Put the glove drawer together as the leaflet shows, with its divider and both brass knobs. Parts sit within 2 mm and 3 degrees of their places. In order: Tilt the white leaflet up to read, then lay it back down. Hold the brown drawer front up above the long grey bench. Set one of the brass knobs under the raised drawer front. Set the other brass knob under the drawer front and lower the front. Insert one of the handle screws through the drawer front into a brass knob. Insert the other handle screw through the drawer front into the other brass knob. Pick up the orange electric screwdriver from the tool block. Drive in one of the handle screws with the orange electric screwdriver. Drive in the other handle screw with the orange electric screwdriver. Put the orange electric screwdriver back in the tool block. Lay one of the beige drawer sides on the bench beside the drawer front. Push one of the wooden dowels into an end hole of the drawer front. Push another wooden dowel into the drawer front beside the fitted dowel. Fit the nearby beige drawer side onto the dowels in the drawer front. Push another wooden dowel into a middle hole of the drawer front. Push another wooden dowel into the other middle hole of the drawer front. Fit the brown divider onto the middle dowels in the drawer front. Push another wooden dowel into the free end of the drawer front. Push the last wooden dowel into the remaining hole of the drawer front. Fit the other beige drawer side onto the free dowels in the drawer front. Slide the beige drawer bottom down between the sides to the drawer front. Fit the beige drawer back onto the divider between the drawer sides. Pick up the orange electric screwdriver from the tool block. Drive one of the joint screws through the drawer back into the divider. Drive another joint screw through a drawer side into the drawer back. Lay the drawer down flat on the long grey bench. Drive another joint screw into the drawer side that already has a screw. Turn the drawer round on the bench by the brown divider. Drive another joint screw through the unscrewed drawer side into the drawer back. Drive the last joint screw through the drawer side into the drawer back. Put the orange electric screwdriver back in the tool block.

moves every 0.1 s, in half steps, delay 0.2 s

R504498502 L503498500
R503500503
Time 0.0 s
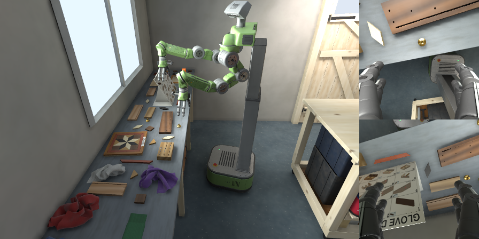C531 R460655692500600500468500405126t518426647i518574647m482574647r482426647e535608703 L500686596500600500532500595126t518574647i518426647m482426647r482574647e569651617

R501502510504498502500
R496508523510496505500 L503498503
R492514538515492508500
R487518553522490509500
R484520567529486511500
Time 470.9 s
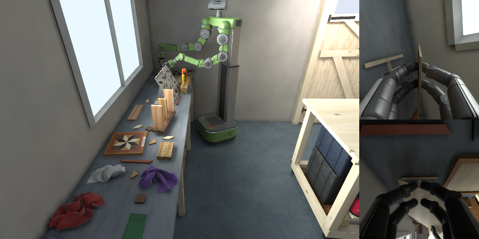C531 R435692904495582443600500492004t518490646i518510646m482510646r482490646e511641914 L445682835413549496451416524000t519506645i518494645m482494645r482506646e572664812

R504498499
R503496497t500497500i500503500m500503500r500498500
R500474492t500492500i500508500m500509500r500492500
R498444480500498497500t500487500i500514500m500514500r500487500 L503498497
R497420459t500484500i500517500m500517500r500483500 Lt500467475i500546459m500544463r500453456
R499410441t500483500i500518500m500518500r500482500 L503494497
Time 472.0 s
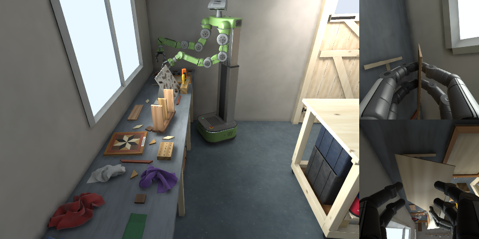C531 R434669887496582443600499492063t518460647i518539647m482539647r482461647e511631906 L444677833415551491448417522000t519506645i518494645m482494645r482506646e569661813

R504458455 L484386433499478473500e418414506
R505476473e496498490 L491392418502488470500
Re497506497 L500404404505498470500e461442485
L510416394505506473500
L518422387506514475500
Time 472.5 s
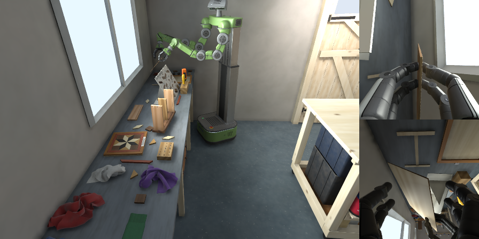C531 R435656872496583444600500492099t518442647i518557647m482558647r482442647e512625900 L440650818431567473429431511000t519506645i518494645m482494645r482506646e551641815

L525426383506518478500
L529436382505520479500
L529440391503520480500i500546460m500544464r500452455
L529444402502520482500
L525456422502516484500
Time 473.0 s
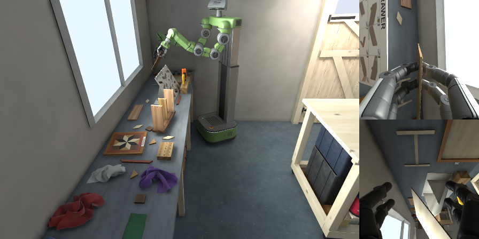C531 R435656872496582443600500492099t518442647i518558647m482558647r482442647e512626900 L444631789444581484417447518000t519506645i518494645m482494645r482506646e542625800

L519466441502512490500
Re496502498 L512480466502506493500e501464480
Le500480492
hold
hold
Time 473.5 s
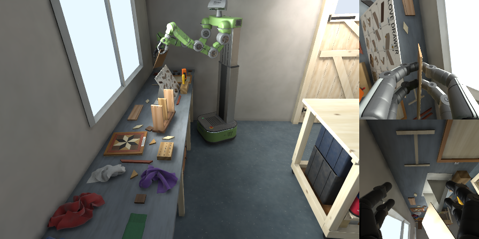C531 R435656872496582443600500492099t518442647i518558647m482558647r482442647e512626900 L449621771453588491414457528000t519506645i518494645m482494645r482506646e541611788

hold
hold
R503490497 L504490499
R504474499e499476499 L504474499e500476500
R504456499e499458499 L504458499e500458500
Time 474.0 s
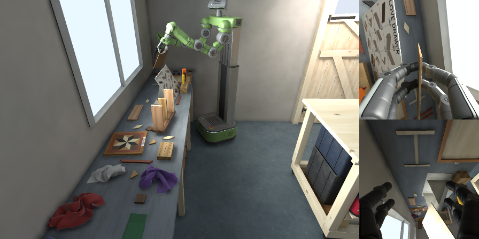C531 R435656872496582443600500492099t518442647i518558647m482558647r482442647e512626900 L449621771453588491414457528000t519506645i518494645m482494645r482506646e541611788

R504444499e499446499 L506444500e499446499
R506442500e497446500 L506442500t500466474m500543465r500452454e496444498
R504444499e497448500 L504442499e496446498
R504450499e497452500 L504450499e499452499
R503458497e497458500 L504458499e499456499
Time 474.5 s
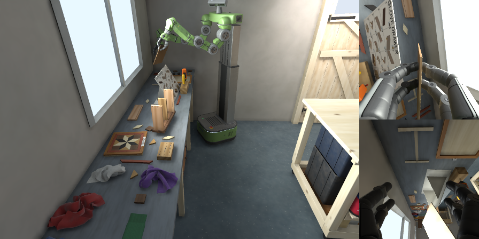C531 R435646872496582443600500492099t518442647i518558647m482558647r482442647e512616900 L449611771453588491414457528000t519506645i518494645m482494645r482506646e541600788

R501468499e499466499 L504468499e501464499
R504482499e499480499 L504482499e499482499
Le499494501
hold
hold
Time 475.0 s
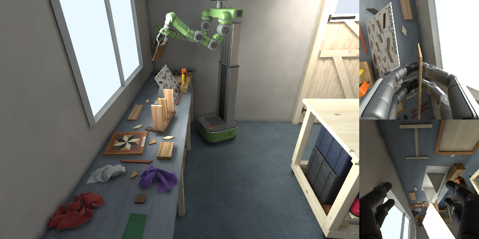C531 R435636872496582443600500492099t518442647i518558647m482558647r482442647e512606900 L449601771453588491414457528000t519506645i518494645m482494645r482506646e541591788

hold
B500501500
B501505499
B502511499
B504517498
L505500490 B505523497
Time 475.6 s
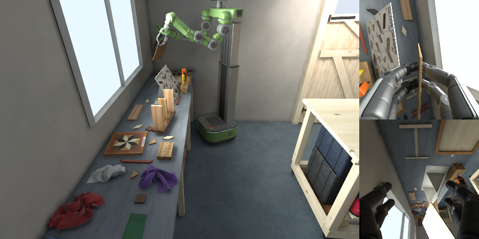C531 R435637872496582443600500492099t518442647i518558647m482558647r482442647e512606899 L449601771453588491414457528000t519506645i518494645m482494645r482506646e541591788

B506529496
R503498494 B507535496
B508541495
B509545495
B510550494
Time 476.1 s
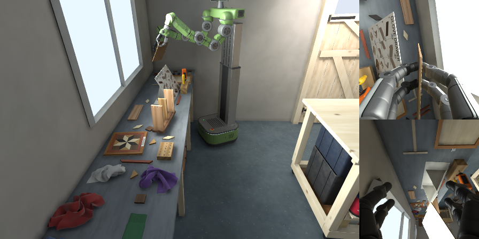C531 R437637861495582443600500491099t518442647i518558647m482558647r482442647e515606887 L450602759453588492414458529000t519506645i518494645m482494645r482506646e542591775

B511554494
B512558492
Lt500466473i500546461m500543466r500452453 B513561492
B514565492
B514568492
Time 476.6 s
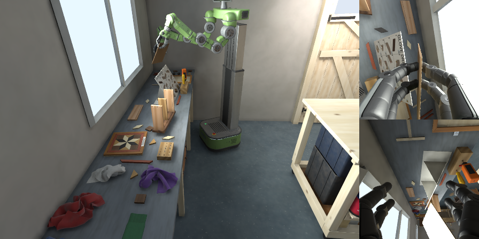C531 R441637838494582444599500488099t518442647i518558647m482558647r482442647e519606862 L452601736453588493415457531000t519506645i518494645m482494645r482506646e544591750

B514569492
B515571492
B515572491
B515572491
B515572491
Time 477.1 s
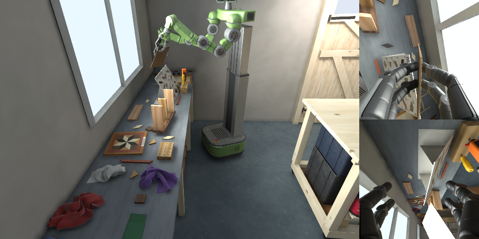C531 R445636807492582444599500486099t518442647i518558647m482558647r482442647e524606829 L453601705453588494416457534000t519506645i518494645m482494645r482506646e546590716

B515572492
B515571491
B514569491
B514566492
B513563493
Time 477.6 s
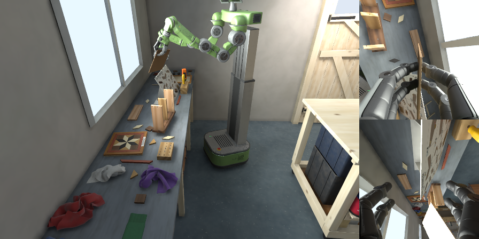C531 R448637774490582444598500482099t518442647i518558647m482558647r482442647e528606794 L453601672453588496417457536000t519506645i518494645m482494645r482506646e546590680

B513560493
B512557493
B511553493
B510548494
Lm500543467r500452452 B509544495
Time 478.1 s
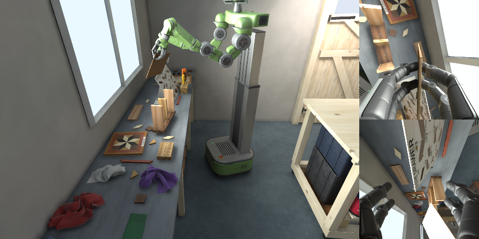C531 R450636745489582445598500480099t518442647i518558647m482558647r482442647e530606763 L452601643453588497418457539000t519506645i518494645m482494645r482506646e545590649

B508539495
B507533496
B505527496
B504521498
B503515498
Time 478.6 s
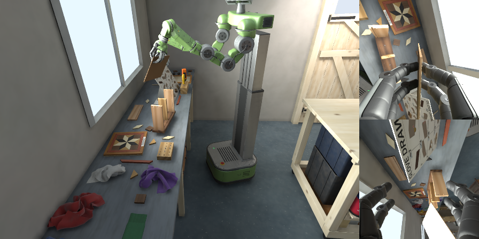C531 R452636725488583445597500478099t518442647i518558647m482558647r482442647e532606742 L451601623453588498419457540000t519506645i518494645m482494645r482506646e544590628

B502509499
hold
hold
hold
hold
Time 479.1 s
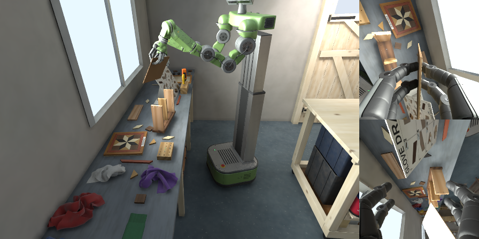C531 R452636719487582445597500477099t518442647i518558647m482558647r482442647e532606736 L451601617453588498419457541000t519506645i518494645m482494645r482506646e544590621

hold
hold
R508506485496510490500 L511506473502496490500
R512514475492522477500 L518516452501492480500
R515522464488532467500 L528524433502488470500i500546462r500452451
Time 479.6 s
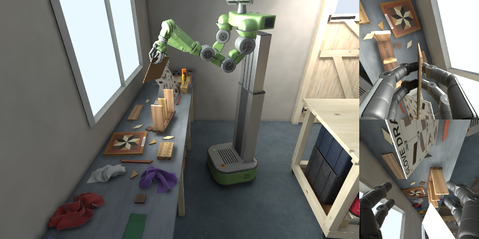C531 R452637720487582445597500477099t518442647i518558647m482558647r482442647e532606736 L451601618453588498419457541000t519506645i518494645m482494645r482506646e544590621

R517526457487536460500e496508487 L532530420503486465500e474464464
R520530454486540456500e495522489 L534532411503484459500e465468456
R520530454486540456500 L533536409503484459500
R520528454486540456500e500520489 L526536423503488465500e466468461
R521530455486540456500e500524489 L522536444502490473500e468488469
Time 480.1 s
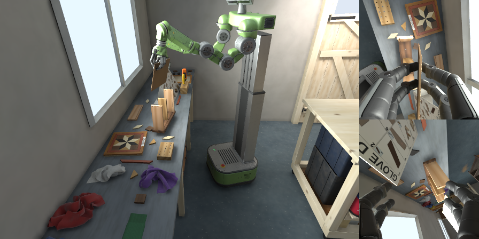C531 R455643711495579439583469453099t518442647i518558647m482558647r482442647e533608733 L457609601478597496407481531000t519506645i518494645m482494645r482506646e540583613

R520528457484540454500e502522490 L515536469502494484500
R521528458484540454500e502520490 L509534489500498494500
R521528458484538454500e505520490 L506522500
R521528458484538454500e506526492 L506506503e494506500
R520526460484538454500 Le496502501
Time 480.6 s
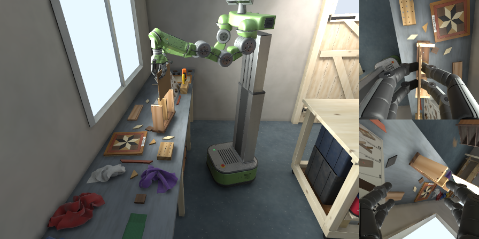C531 R459650699502571430542435436099t518442647i518558647m482558647r482442647e535613730 L462619588499600496403500524000t519506645i518494645m482494645r482506646e534581607

R520528460483538453500e510526493 Le496500498
R518526461483536453500e510526493 Le496496498
R520528462483536453500
R518524464483536453500
R518526464483536453500
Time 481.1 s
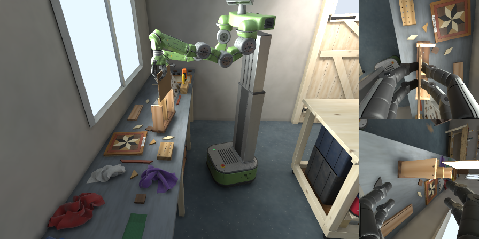C531 R464658688504559419488420441099t518442647i518558647m482558647r482442647e538620728 L462620588499600496403500524000t519506645i518494645m482494645r482506646e534582607

R517524462482534451500
R517522462480534453500 Lm500542468
R517522462482534451500
R517522462482532451500
R515520464480532453500
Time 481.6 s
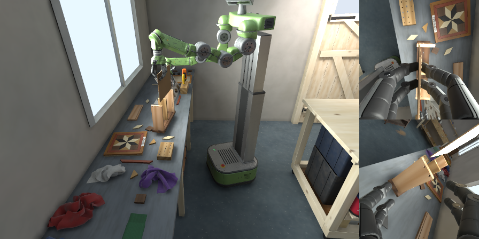C531 R467664678500544410439429465099t518442647i518558647m482558647r482442647e544624726 L462620588499600496403500524000t519506645i518494645m482494645r482506646e534582607

R515520464480532453500
R514518462480532450500 L504498502
R512516464480532450500
R512516466482530451500
R511516468483528456500
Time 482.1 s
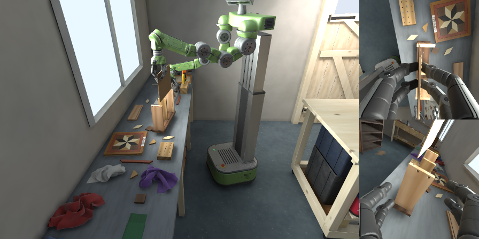C531 R470669668489531406408461498099t518442647i518558647m482558647r482442647e552628723 L462620588499600496403500524000t519506645i518494645m482494645r482506646e534582607

R509512472486522464500 Lt499466472i500545463r500452450
R509510480489516474500
R506504489495510486500
hold
hold
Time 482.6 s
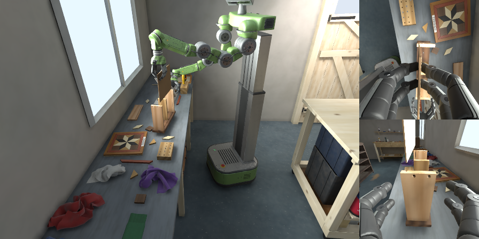C531 R472673660478524405403498522099t518442647i518558647m482558647r482442647e558629720 L462620588499600496403500524000t518505644i518494645m482494645r482506646e534582607

hold
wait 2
R501496504 L506498503
hold
L506498503
hold
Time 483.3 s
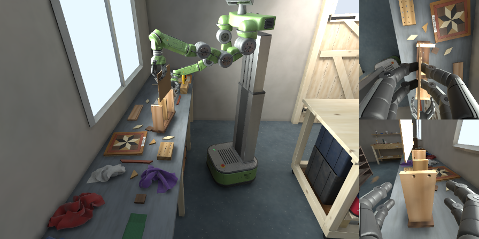C531 R472673660477524406403500524099t518442647i518558647m482558647r482442647e559629720 L462620588499600496403500524000t518505644i518494645m482494645r482506646e534582607

hold
R502502484 L507506502
R501506469 L507512502
R498508463
R495508466 L504502502
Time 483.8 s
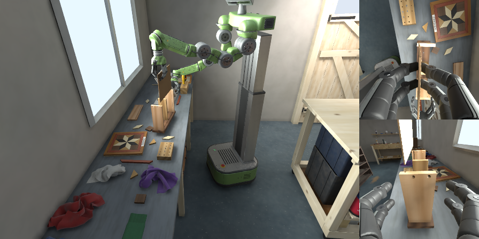C531 R472674658477524406403500524099t518442647i518558647m482558647r482442647e559629720 L462621589499600496403500524000t518505644i518494645m482494645r482506646e535582607

R495506469499502501500 L504498502
R497506473
R499502484
R500498494
Lt501466473r500452449
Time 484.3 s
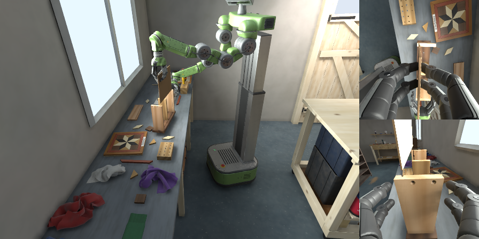C531 R470676650476523406403500524099t518442647i518558647m482558647r482442647e557631717 L462622589499600496403500524000t518505644i518494645m482494645r482506646e535584607

hold
Rt500505500i500498500m500498500r500502500
Rt500510500i500492500m500492500r500508500
Rt500511500i500488500m500488500r500511500
Rt500502500i500495500m500495500r500505500
Rt500515500i500476499m500476499r500524499
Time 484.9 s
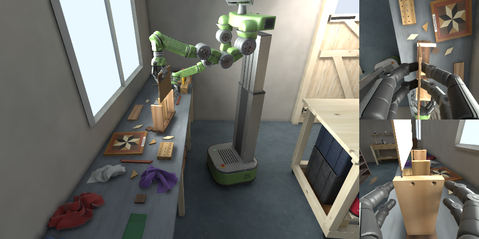C531 R470676650476523406403500525088t518449647i518553647m482553647r482447647e556631717 L462622589499600496403500524000t519505644i518494645m482494645r482506646e535584607

Rt500497500i500497500m500497500r500503500
Rt500497500i500496500m500496500r500504500
Rt500515498i500472495m500472495r500530495
Rt500534494i500450484m500449484r500552484
Rt500538491i500446479m500446479r500558479
Rt500530495i500454486m500454486r500549486
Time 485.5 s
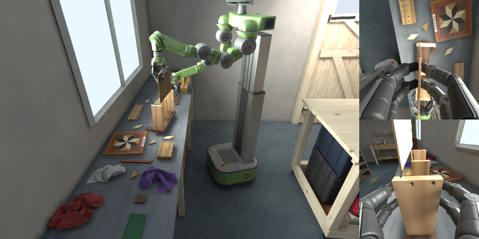C531 R470676650476523406403500525075t518452647i518544647m482544647r482453647e556631717 L462622589499600496403500524000t519505644i518494645m482494645r482506646e535584607

Rt500522498i500464492m500464492r500539492
Rt500514499i500474496m500474496r500528496
Rt500506500i500485498m500484498r500518498
Rt500503500i500489499m500489499r500513499
Rt500501500i500494500m500494500r500509500 L504498502501502501500
Rt500500501i500496500m500496500r500508500 L508504503503502503500
Rt500503500i500493500m500493500r500511500 L510508505503502503500t499466473i500545464m500542469r500452448
Rt500507500i500487499m500487499r500517499 L510508505
Rt500513499i500479497m500479497r500525497 L506502503503502500500
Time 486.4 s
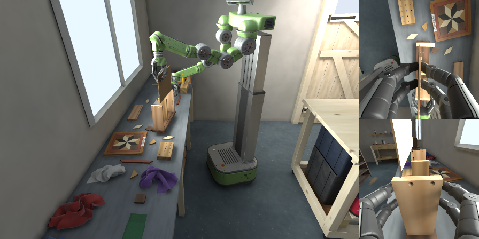C531 R470676650476523406403500525077t518451647i518544647m482544647r482452647e556631717 L462622589498600496403499525000t519505644i518494645m482494645r482506646e536585607

Rt500513499i500477497m500477497r500527497
Rt500511500i500480498m500480498r500523498
Rt500505500i500487499m500487499r500516499
Rt500502501i500491500m500491500r500512500 L501498501
Rt500501500i500493500m500493500r500510500 L500500500
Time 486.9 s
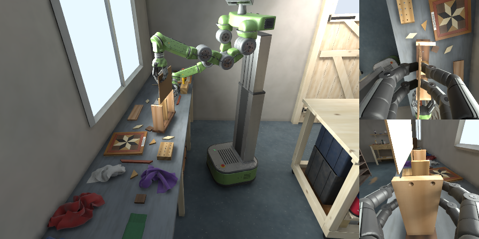C531 R470676650476523406403500525075t518453647i518543646m482544647r482453647e556631717 L463624589497600498403498526000t518505645i518494645m482494645r482505646e536586607

Rt500504500i500491500m500491500r500512500 L500500500
Rt500509499i500485498m500484498r500519498
Rt500514499i500476496m500476496r500527496
Ri500477497m500477497
Rt500508500i500484499m500484499r500519499
Rt500504500i500489499m500489499r500514499 L504500502
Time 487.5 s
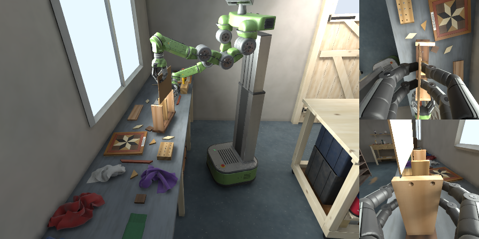C531 R470676649476523406403500525075t518453647i518543646m482544646r482453647e556631717 L462624589497600498403498526000t518505644i518494645m482494645r482505646e536586607

Rt500502500i500492500m500492500r500511500 L504502502
Rt500501500i500493500m500493500r500509500 L504506502
Rt500503501i500492500m500491500r500512500 L506506503
Rt500507500i500487499m500486499r500517499 L505504506
Rt500511500i500481498m500480498r500523498 L505500509
Rt500513499i500477497m500477497r500527497 L505498509
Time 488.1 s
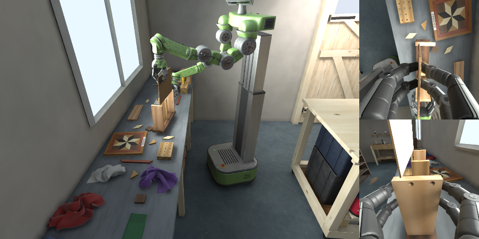C531 R470676650476523406403500525076t518452647i518544647m482544647r482453647e556631717 L462626589497600498403498526000t518505644i518494645m482494645r482505646e536588607

Rt500512499i500479497m500478497r500525497 L507498507
Rt500510500i500481498m500481498r500522498 L505498506
Rt500507499i500485498m500484498r500519498
Rt500505500i500487499m500487499r500516499
Rt500505500i500489499m500489499r500514499
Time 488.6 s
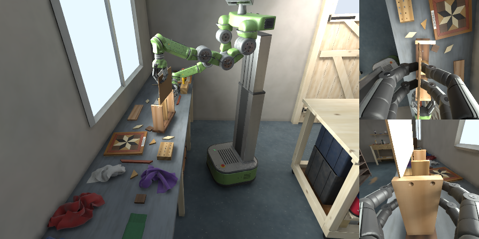C531 R470676650476523406403500525075t518453647i518543647m482544647r482453647e556631717 L462626591497600498403498526000t518505644i518494645m482494645r482505646e536588608

Rt500504500i500491499m500491499r500513499 L506498500
Rm500490499 L508500500
Rt500506500i500488499m500487499r500516499 L510502499t500466472r500452447
Ri500487499r500517499 L508500500
hold
Rr500516499
Ri500488499m500488499
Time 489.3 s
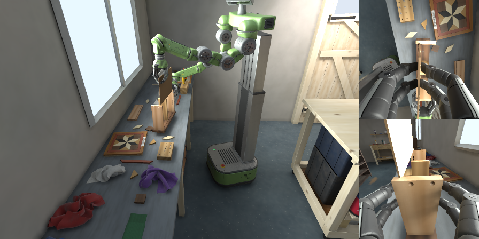C531 R470676650476523406403500525076t518452647i518544647m482544647r482453647e556631717 L463626591497600498403498526000t518505644i518494645m482494645r482505645e537589608

Rt500505500r500515499 L504498502
L506500500
L508500500
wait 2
L504498502
hold
